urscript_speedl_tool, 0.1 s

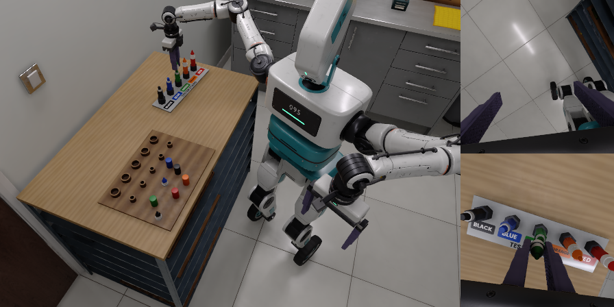R -253 993 1357, 0 100 -1, 30 1 95, 24. L 272 821 411, 0 100 0, -67 0 74, 128. Base. Camera 1129, 1 78 63, 100 -1 0

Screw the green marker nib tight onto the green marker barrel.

speedl(in_tool([0.005, 0.009, 0.016, 0.00, 0.00, 0.00]), a=5) # right
rq_move(217) # right
speedl(in_tool([0.000, 0.000, 0.000, 0.00, 0.00, 0.00]), a=5) # left
rq_move(0) # left
set_base([0.000, 0.000, 0.00])
